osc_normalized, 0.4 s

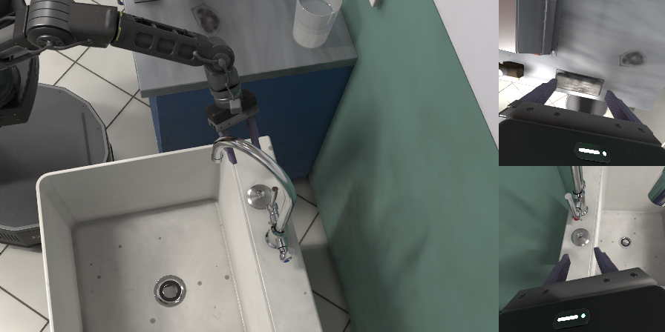R 645 -473 961, 18 -52 -83, -95 -32 0, 56. L 549 198 1067, 0 0 -100, 0 -100 0, 110. Camera 410 -1084 2291, 16 39 -91, 97 -23 8

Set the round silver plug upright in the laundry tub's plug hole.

[0.130, -0.237, -0.111, -0.090, -0.015, -0.207, -0.02, 0.002, -0.002, 0.000, 0.000, 0.000, 0.000, -1.00]
